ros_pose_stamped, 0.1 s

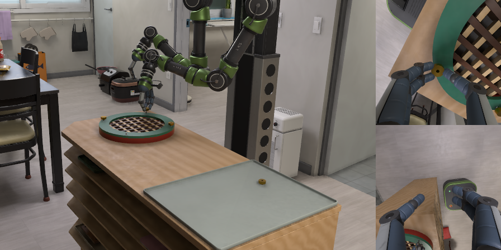R 266 -482 980, 1 0 -100, -100 4 -1, 54, tips 0 -36 146, 12 35 146, -12 35 147. L 419 -164 906, -3 -2 -100, 86 50 -4, 15, tips 0 17 145, 12 -17 146, -12 -14 145. Base. Camera 1510 1632 1527, -57 -76 -32, -81 59 3
right_pose: {position: {x: 0.2661, y: -0.4819, z: 0.9802}, orientation: {x: -0.692, y: 0.722, z: -0.001, w: 0.003}}
right_gripper: {position: 0.0537}
right_thumb: {thumb_x: 0.0000, thumb_y: -0.0361, thumb_z: 0.1456}
right_index: {index_x: 0.0115, index_y: 0.0349, index_z: 0.1464}
right_middle: {middle_x: -0.0115, middle_y: 0.0346, middle_z: 0.1468}
left_pose: {position: {x: 0.4187, y: -0.1644, z: 0.9057}, orientation: {x: -0.498, y: -0.867, z: 0.019, w: 0.008}}
left_gripper: {position: 0.0153}
left_thumb: {thumb_x: 0.0000, thumb_y: 0.0171, thumb_z: 0.1448}
left_index: {index_x: 0.0115, index_y: -0.0170, index_z: 0.1463}
left_middle: {middle_x: -0.0115, middle_y: -0.0137, middle_z: 0.1449}
base: {forward: 0.0000, left: 0.0000, turn_left: 0.000}

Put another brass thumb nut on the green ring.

right_pose: {position: {x: 0.2661, y: -0.4820, z: 0.9802}, orientation: {x: -0.692, y: 0.722, z: -0.001, w: 0.002}}
right_gripper: {position: 0.0540}
right_thumb: {thumb_x: 0.0000, thumb_y: -0.0360, thumb_z: 0.1456}
right_index: {index_x: 0.0115, index_y: 0.0344, index_z: 0.1467}
right_middle: {middle_x: -0.0115, middle_y: 0.0349, middle_z: 0.1468}
left_pose: {position: {x: 0.4194, y: -0.1644, z: 0.9020}, orientation: {x: -0.498, y: -0.867, z: 0.018, w: 0.009}}
left_gripper: {position: 0.0000}
left_thumb: {thumb_x: 0.0000, thumb_y: 0.0072, thumb_z: 0.1414}
left_index: {index_x: 0.0115, index_y: -0.0051, index_z: 0.1416}
left_middle: {middle_x: -0.0115, middle_y: -0.0091, middle_z: 0.1434}
base: {forward: 0.0000, left: -0.0001, turn_left: 0.000}
